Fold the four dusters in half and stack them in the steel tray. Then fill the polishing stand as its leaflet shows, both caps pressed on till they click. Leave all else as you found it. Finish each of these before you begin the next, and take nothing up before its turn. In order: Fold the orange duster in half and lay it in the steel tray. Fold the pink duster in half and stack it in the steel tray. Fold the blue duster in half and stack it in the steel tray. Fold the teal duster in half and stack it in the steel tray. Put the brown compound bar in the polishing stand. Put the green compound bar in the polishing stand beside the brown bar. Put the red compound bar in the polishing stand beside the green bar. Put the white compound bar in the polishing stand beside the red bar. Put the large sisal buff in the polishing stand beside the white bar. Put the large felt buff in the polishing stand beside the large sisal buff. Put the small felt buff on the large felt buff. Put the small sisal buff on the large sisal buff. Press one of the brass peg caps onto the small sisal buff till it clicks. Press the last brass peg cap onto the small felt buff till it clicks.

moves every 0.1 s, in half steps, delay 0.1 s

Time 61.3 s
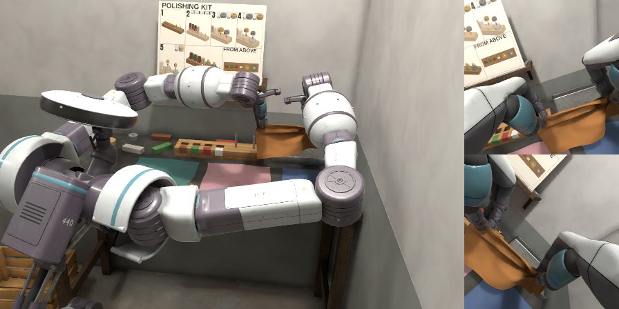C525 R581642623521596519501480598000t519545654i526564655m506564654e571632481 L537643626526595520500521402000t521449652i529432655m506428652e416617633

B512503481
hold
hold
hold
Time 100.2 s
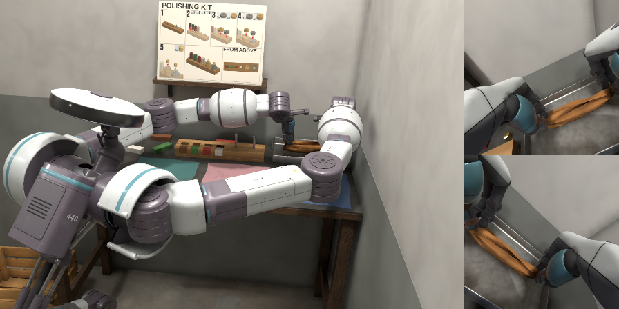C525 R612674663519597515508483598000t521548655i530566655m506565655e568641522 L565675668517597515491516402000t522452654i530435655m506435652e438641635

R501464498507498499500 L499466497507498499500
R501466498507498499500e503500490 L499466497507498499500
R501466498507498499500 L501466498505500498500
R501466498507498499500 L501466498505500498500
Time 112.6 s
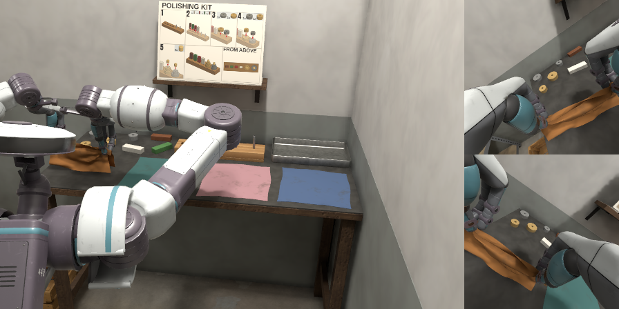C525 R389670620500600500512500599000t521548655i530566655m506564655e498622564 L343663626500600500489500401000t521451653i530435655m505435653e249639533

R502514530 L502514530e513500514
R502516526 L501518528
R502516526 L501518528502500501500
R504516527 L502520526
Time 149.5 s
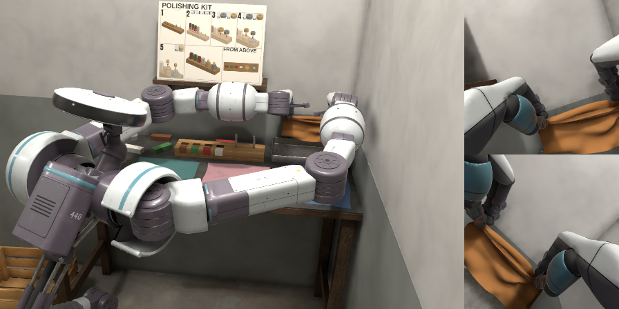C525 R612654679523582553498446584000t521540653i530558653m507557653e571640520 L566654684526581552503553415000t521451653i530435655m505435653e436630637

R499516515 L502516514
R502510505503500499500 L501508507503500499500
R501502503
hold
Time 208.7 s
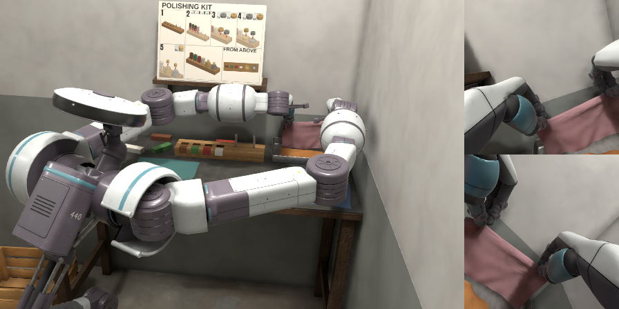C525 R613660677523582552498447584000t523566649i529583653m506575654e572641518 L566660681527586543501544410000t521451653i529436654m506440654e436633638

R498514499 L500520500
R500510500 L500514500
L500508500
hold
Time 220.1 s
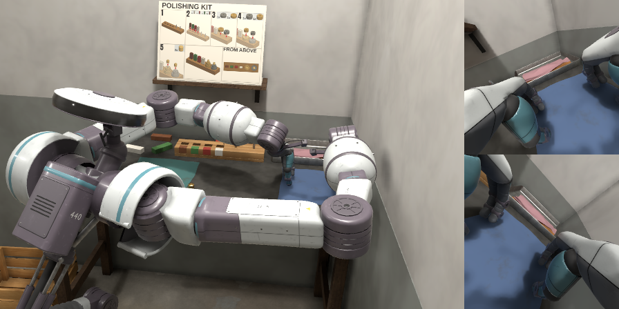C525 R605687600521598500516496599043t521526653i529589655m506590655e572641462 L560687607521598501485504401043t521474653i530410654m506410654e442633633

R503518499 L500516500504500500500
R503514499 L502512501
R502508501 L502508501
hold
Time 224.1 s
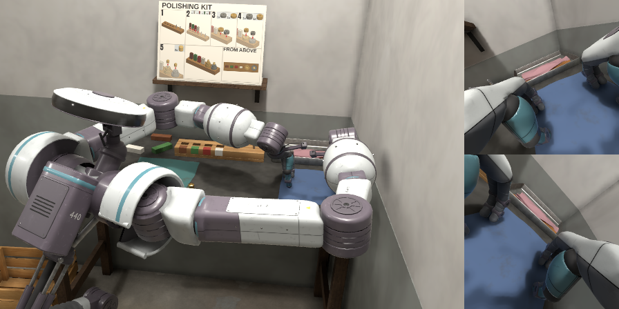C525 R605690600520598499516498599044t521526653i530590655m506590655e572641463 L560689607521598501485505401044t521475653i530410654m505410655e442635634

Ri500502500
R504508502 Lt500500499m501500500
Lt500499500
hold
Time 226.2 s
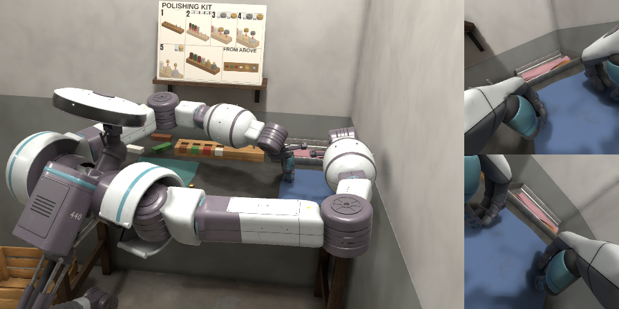C525 R605689600521598499516497599014t522540653i530576655m506573655e572641463 L560689608521598502485505401002t522451650i530428653m506428653e442635634

Rt500504500i500494500m500494500 Lt500499502i500502501m500502502
Rt499501500i500496500m500498500 Lt500499501m500500501
R501500498t499496500i500505499m500508500 L499500497t500506500i500496500m500493500
R500496496t500492500i500511499m500513500 L497494496t500510500i500492500m500488500
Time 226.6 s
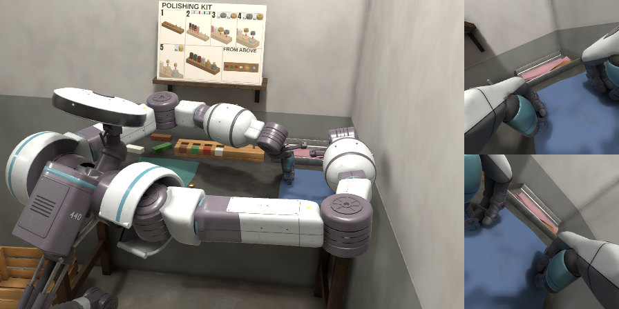C525 R605689600521598499516497599007t522543653i530572656m506568655e572641463 L560689608521598502485505401005t521454654i530428655m506429654e442635634

R499492497t500489500i500516498m500515500 L497490496t500513500i500489500m500483500
Rt500489500i500513500m500513500 Lt500513500i500488500
Rt500488500i500510500m500512500 Lt500512500i500488500m500491500
R500500500 Lt500509500i500491500m500495500
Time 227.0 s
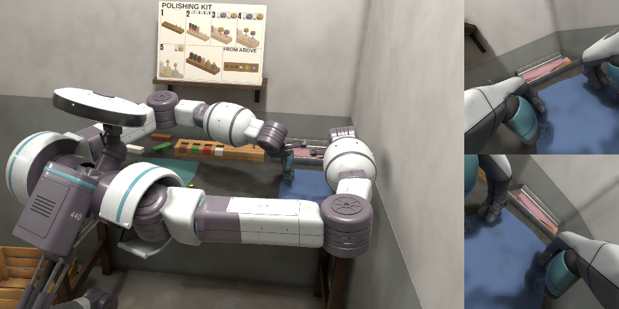C525 R605688600521598499516498599035t521531653i530588654m506586655e572640463 L559687607521598502485505401034t521469653i530415655m506412654e442634634

hold
hold
L500500500
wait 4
R500504500 L500502500
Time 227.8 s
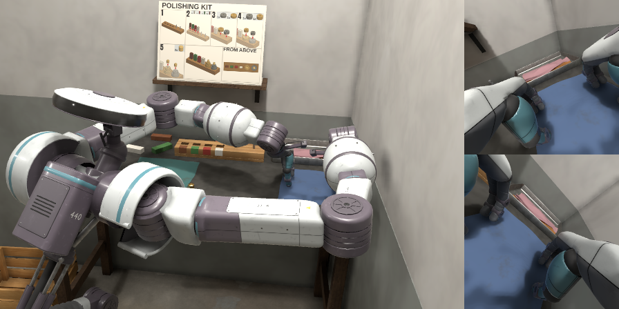C525 R605688600521598499516498599047t521525653i530592654m506592655e572640463 L559687607521598502485505401046t521475654i530409655m506408654e442634634

R500512500 L500512500
R503518499 L502518501
R503516499 L502516501
R503514499 L502514501
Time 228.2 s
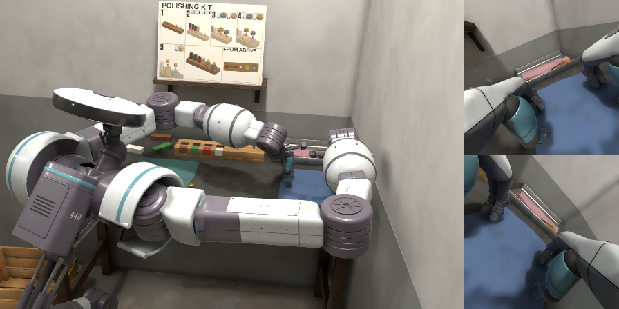C525 R605690600521598499516498599047t521525653i530592654m506592655e572641463 L559689607522598501485505401046t521475653i530408655m506408654e442635634

L502512501t500501500
R504512502 L504510502
Lt500502500
Rt501499501i501500501 L502508501
R503510499 Lm500500501
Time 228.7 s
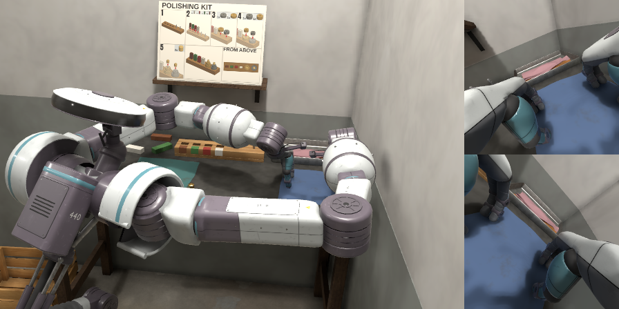C525 R605690600521598499516498599047t521524653i530591655m506592655e572641463 L559689607521598501485504401046t522475653i530408655m506408654e442636634

hold
Rt501499500
Lt500502500
Rt500502500i500497500m500497500 Lt500499500i500502500m500502500
Rt500505500i500494500m500494500 Lt500496500i500505500m500505500
R502510501
Rt500506500i500493500m500494500 Li500505500m500505500
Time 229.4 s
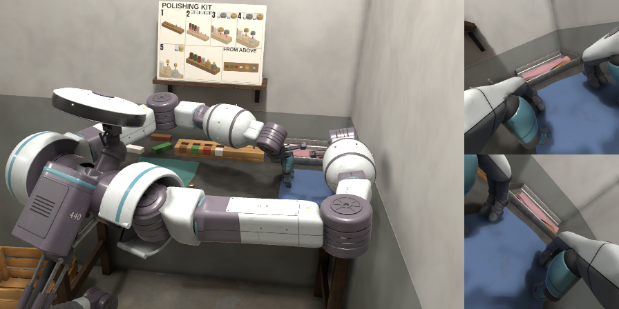C525 R605689600521598499516497599045t521525654i530591655m506589655e572641462 L559689607521598502485505401045t522475653i530410655m506409655e442636634

Rt500506500i500492499m500494500 Lt500496500i500505500m500506500
Ri500491499m500494500 Lt500495500i500505500
Rt501506500i500491499m500494500 L503508499i500505500m500506500
R503508499t501506500i500493500m500494500 L501508498497502501500t500496500i500505500m500506499
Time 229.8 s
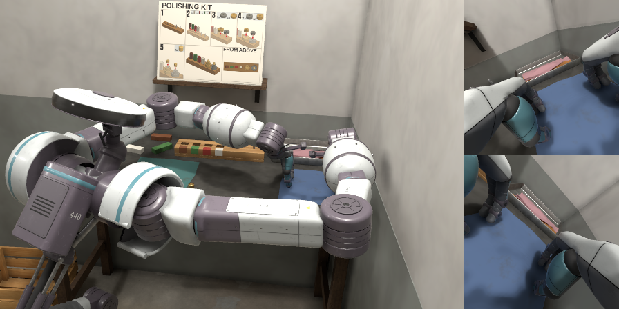C525 R605689600521598499516497599033t521530654i530586655m506581655e572641463 L559689607521598502485505401037t522472653i530417655m506411655e442635634

Rt501507500i500494500m500494500 Lt500496500i500505500m500507499
Rt500507499i500493499m500494499 Lt499496500i500505500
Rt500506499i500492499m500494499 Lt499496500i500505500
R502510496t500506500i500492499m500495500 Lt500496500i500505500m499506500
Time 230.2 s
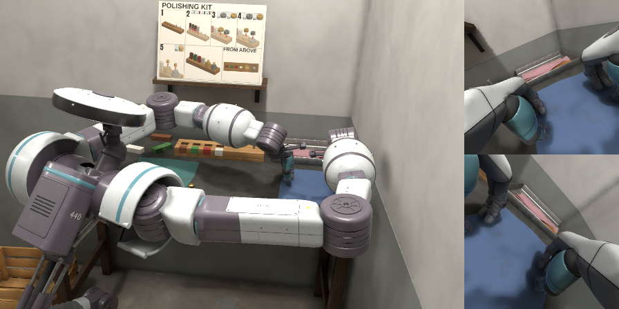C525 R605689600521598500516497599020t521537654i529581655m506574655e572641463 L559689608521598502484505401029t522467653i530423655m506413655e442635634

Rt500504500i500492499m500496500 Lt500496500i500506500
Rt500504500i500491499m500496500 L502508496t500495500i500506500m500507499
Rt500505500i500491499m500495500 L502508496t500495500i500506500m500508499
Rt500505500i501490499m500495500 Lt500496500i500506500
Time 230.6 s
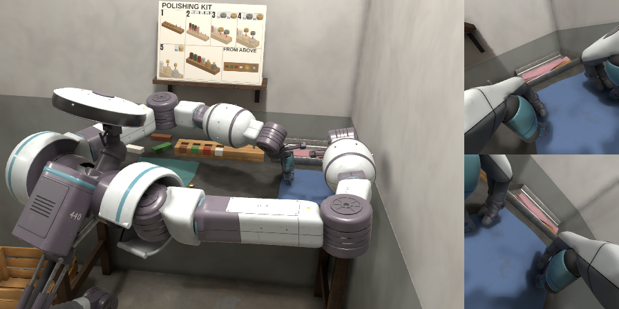C525 R605689600521598500516497599010t521543653i529578656m506568654e572641462 L559689608521598502484505401020t521462653i530429655m506414656e442635634

R502510496t500505500i501489498m500495500 Lt500496500i500506500m500507499
R502510496t500505500i500488498m500495500 Lt500496500i500507499m500507499
Rt500505500i500489498 Lt500495500m500507499
Rt500505500i500490499 Lt500495500m500507499
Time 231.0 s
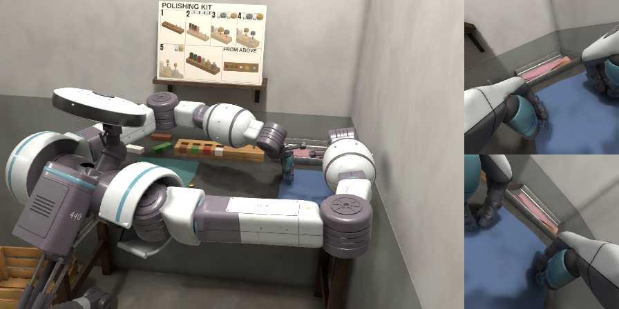C525 R605689600521598500516497599000t522549653i530572656m506562655e572641462 L559689608521598502484505401010t522457653i530436655m506417655e442635634

Rt500506500i500490498 Lt500495500m500507499
Rt500509497i499490496m500497498 Lt500495500m500507499
Rt501517494i499485494m501494497 Lt500494499m500507499
R502508496t502523491i499481493m501492496 Lt500493499m500507499
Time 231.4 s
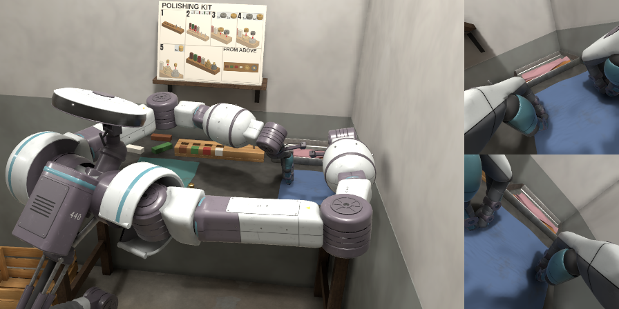C525 R605689600521598500516497599000t522552654i530567656m505561655e572641462 L559689608521598502484505401004t521453654i530438655m506420655e442635634

Ri499481493 Lt500492499m500507499
Lm500507499
Lm500507499
Lm500507499
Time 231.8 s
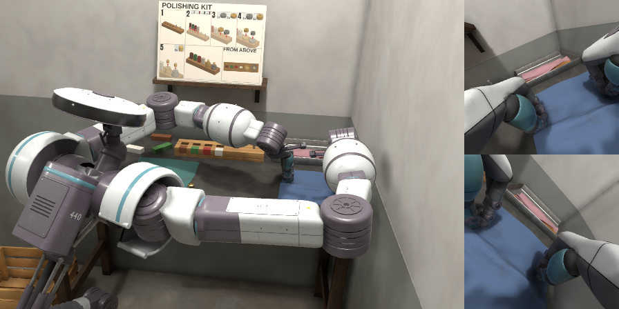C525 R605689600521598500516497599000t521554653i530566656m506560654e572641462 L559689608521598502484505401000t521450654i530436655m506423656e442635634

Rt503521491 Lm500507499
Lt500496499m500503499
Lt501491497i500508497m500504498
Lt502483494i499513495m500506497
Lt503476490i499518493m500509496
Lt503477491
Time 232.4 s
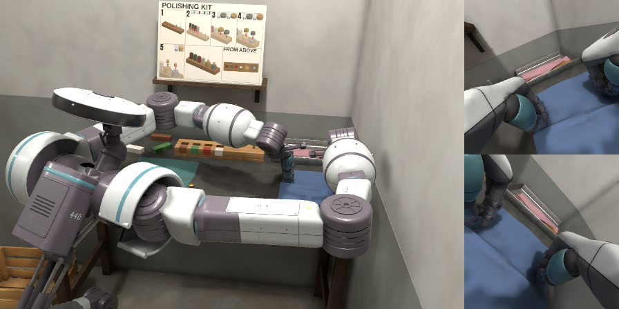C525 R605689600521598499516497599000t521554653i530566656m506560654e572641462 L559689608521598502484505401000t521448654i530436655m506426655e442635634

hold
hold
hold
hold
hold
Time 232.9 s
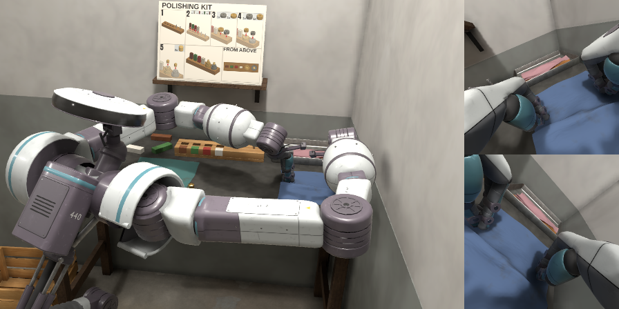C525 R605689600521598499516497599000t521554653i530566656m506560654e572641462 L559689607521598501484504401000t518442652i533441654m506431652e442636634

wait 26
R503496499 L503492499
R504486497496500500500 L503484499
R503476499 L500478500498498499500
R500474500 L499478502
R499484502 L499486502
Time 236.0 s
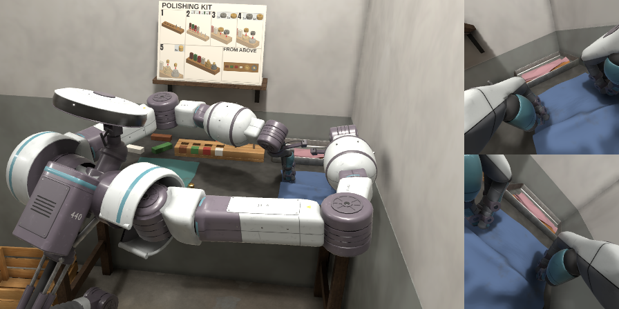C525 R605687599520598498516499599000t521554653i530565656m506560654e572640463 L560686607521598500485504401000t518442652i533441654m506431652e442635634

Rt500498500i500499499m500505500 Lt505490496i496505497m500501500
R502500501t500497500i501500499 L503500499t504497498i497501498m500499501
Rt500497500 Lt503503500i499497500m500497502
Rt500500499i500498499
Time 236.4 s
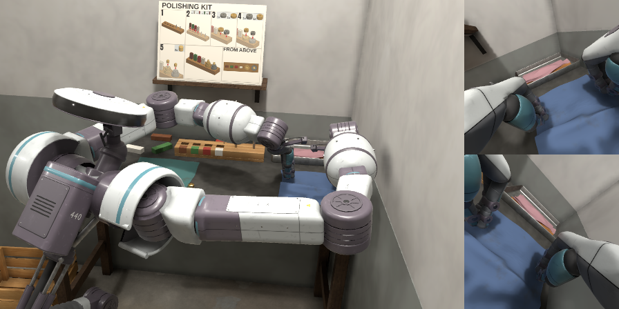C525 R605685600521598498516499599000t521552653i530566655m506563654e572639464 L560685607521598500485504401000t517444652i530440654m506431653e442634634

Rt500502499i500497499m500499500 Lt504501500
R498500499t501502499i500498499m500501500 Lt504501500i502492502m500498500
R499500497t500488502i500512502m499513502 L499500497t503511502i502486503m500492501
R498498495t500469502i501529502m500528502 L498498495t503526502i502472503m500483501
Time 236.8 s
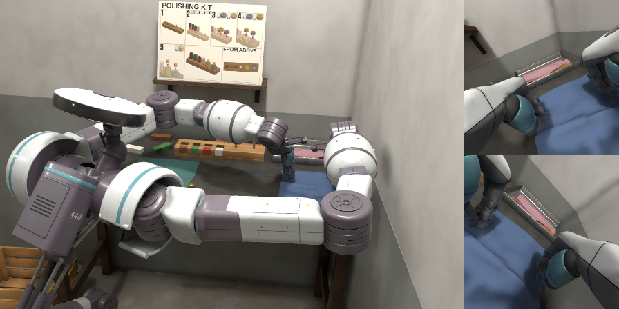C525 R605684600521598498516499599000t521551653i531566655m506564654e572639463 L560684607521598500485504401000t516447651i531440654m506428654e442634634

R497496492t500459500i500538500m500539500 L497496492t502533501i501469502m500479500
R498496490i499527499 L498496490t501524499i500475499
R499496488t501484498i499516497m500517498 L497496487t501512499i499485498
R499496488i499506498 L497496487i498494498
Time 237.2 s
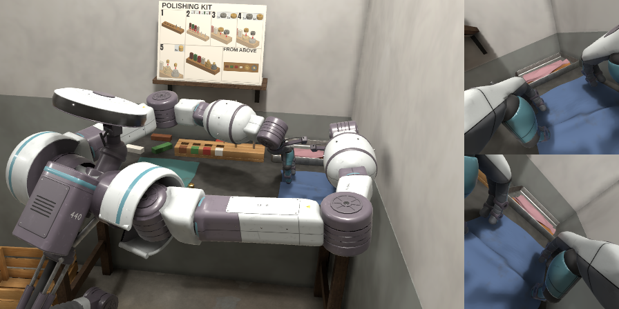C525 R605684598521598498516499599066t521515654i531601656m505601655e572639462 L559684605522598500485504401048t519477653i533410657m506407655e442634633

R498498490i500503499 L498496490
R498498495 Li499500499
R499500497 L499500497t501499501
L500500500i499501500
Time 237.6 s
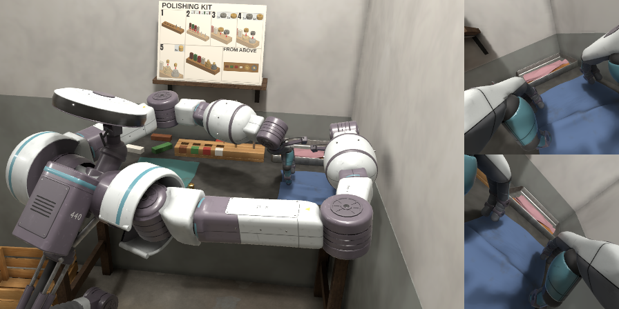C525 R604683596521598498516499599077t522509653i530607654m505607654e572640460 L559683603522598500485504401056t520480653i531404655m506405654e443633633

hold
hold
Lt501500500
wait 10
R500510500 L500508500500502500500e500498500
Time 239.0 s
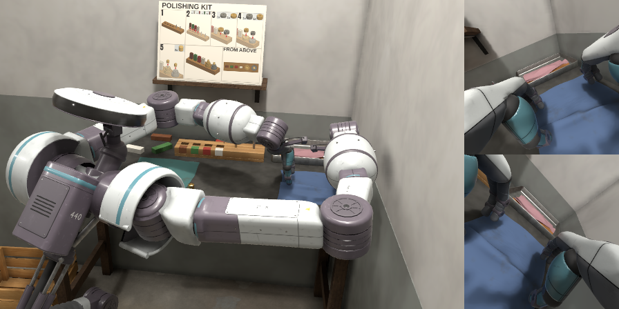C525 R604683596521598498516499599077t522509653i530607654m505607654e572640460 L559683603521598500485504401054t521479653i530405655m506405654e443633633

R500518500 L501518498
R500524500 L501522498
R500522500 L501520498501500503500
R500514500 L500512500
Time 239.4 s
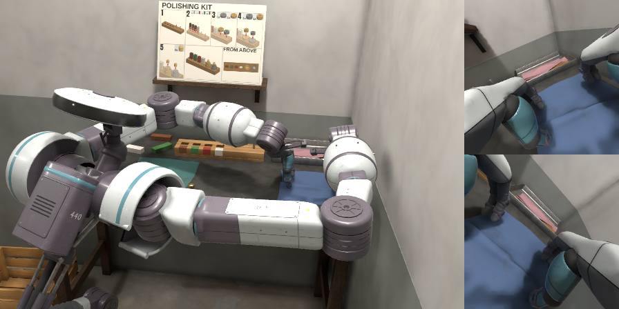C525 R604687596521598498516499599077t522509653i530607654m505607654e572640460 L559687603521598500484504401054t521479653i530405655m506405654e443634633

L500504500500500500500
hold
hold
hold
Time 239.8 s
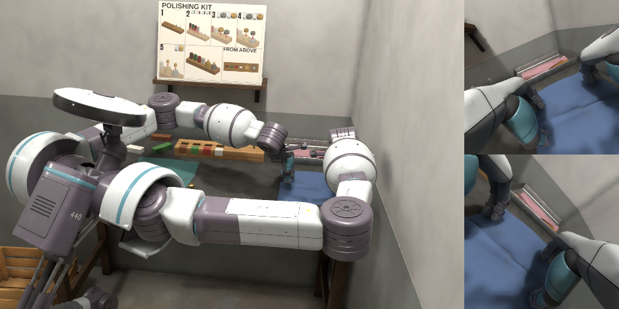C525 R604688596521598498516499599077t522509653i530607654m505607654e572641460 L559687603521598500484504401054t521479653i530405655m506405654e443635633

L500502500
R500508500 L500508500
R502514501 L500514500
R502514501 L500514500
R502508501
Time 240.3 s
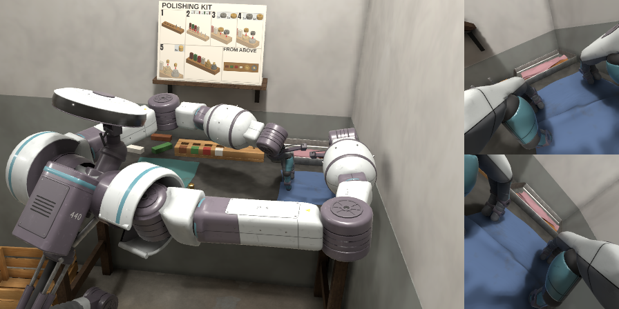C525 R604689596521598498516499599077t522509653i530607654m505607654e572641460 L559689603521598500484504401054t521480653i530405655m506405654e443636633

R503508499500500500500
hold
hold
Rt500504500i500497500m500498500 Lt499498500i500503500m500502500
R501506498t500507500i500494500m500495500 L501506498t499495500i500506500m500505500
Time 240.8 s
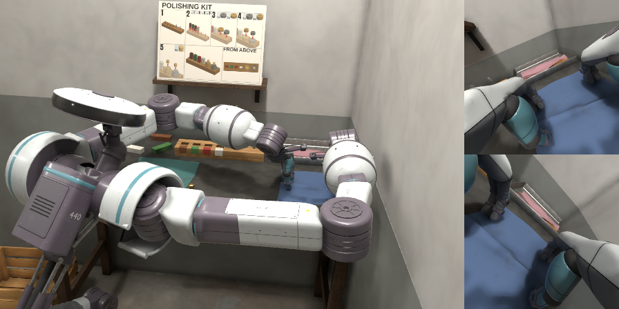C525 R604690596521598498516498599077t522510653i530607654m505607654e572641459 L559689603521598500484504401054t522479653i530405655m506405654e443636633

R502506496 L502506496
R502506496m500495500 L502506496i500506500
R501508494t500505500i500494500m500495500 L500506496t500495500i500506500m500505500
Rt500505500m500495500 L500506496t500495500i500506500m500505500
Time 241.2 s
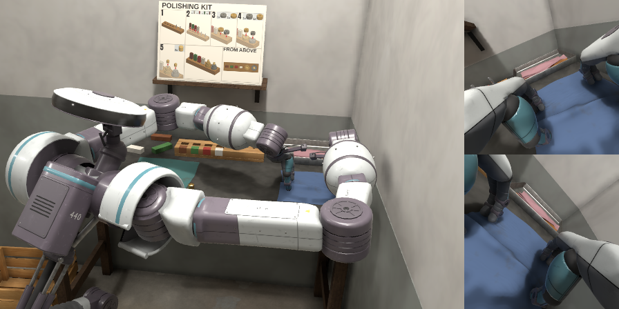C525 R604690595521598498516498599068t521514653i530604654m505601654e571641459 L559689602521598500484504401046t521476653i530412655m506408654e443636633

R503506495i500494500m500495500 L500506496t500495500i500506500m500505500
R503506495t500504500m500495500 L502506496t500495500i500506500
R501506494t500505500i500494500m500495500 L500506496t500494500i500506500m500506500
Rm500495500 L501506494t500494500i500506500
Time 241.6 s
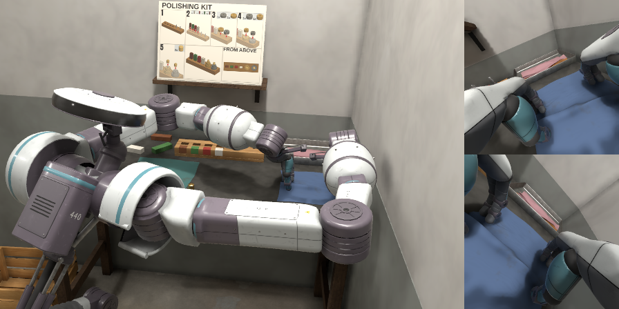C525 R604690595521598498516498599061t521517653i530602654m506595654e571641458 L559689602521598501484504401037t522472654i530419655m506410655e443636633

R503508495t500504500m500495500 Lt500493500i500506500m500506500
R503508495t500504500i500495500m500495500 L501506494500500500500t499494499i500507499
R501506494t500504500m500495500 L502506492t499494499i500507499m500507499
R501506494t500504500m500495500 L502506492500500500500t500495500i500506500m500507499
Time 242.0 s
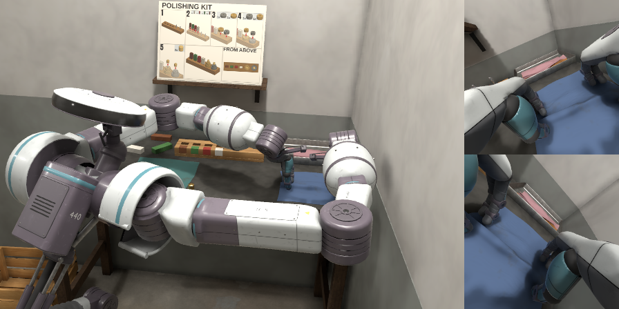C525 R604690594521598498516498599053t521521653i530600654m506589654e571642457 L559689601521598502484505401024t521465653i530427655m506412655e444636632

R503508495t500504500i500495500m500495500 L501506494i500504500m500507499
R503508495t500504500m500495500 L499506493500500500500t500496500i500505500
R501506494t500504500i500495500m500495500 L501506494t500495500i500506500m500506500
Rt500504500m500495500 L502506492500498500500t500495500m500506500
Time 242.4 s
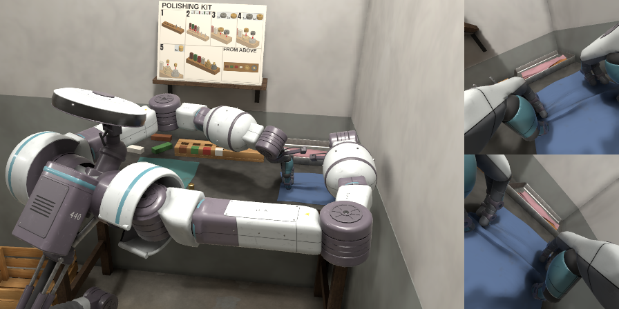C525 R604690593521598498516498599046t522524653i530598655m506582654e571642456 L558689600521598503484506401015t522460653i530433655m506416655e444636632

R502506496t500504500i500495500m500495500 L502506492t500495500i500506499
R501506494t500504500m500495500 L502506492500500500500t500495500m500507499
R501508494500500500500t500504500i500495500m500495500 L502506492t500495500m500507499
R501508494t500504500i500495500m500495500 L501506494t500494499
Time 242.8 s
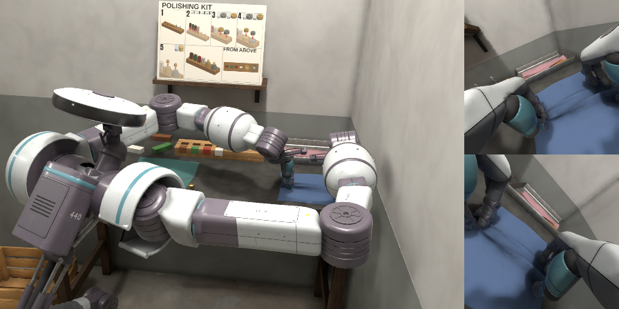C525 R604690592521598498516498599038t522528653i529597655m506576654e571642456 L558689599521598504485507401006t521455654i530437655m506421655e445636631

R503506495500500500500t500504500i500495500m500495500 Lt500493499m500506499
R503506495t500504500i500495500m500495500 Lt500493499i500502499m500506499
R503508495t500504500i500494500m500495500 Lt500498499
R503508495501498498500t500505500i500494500m500495500 Lm500506499
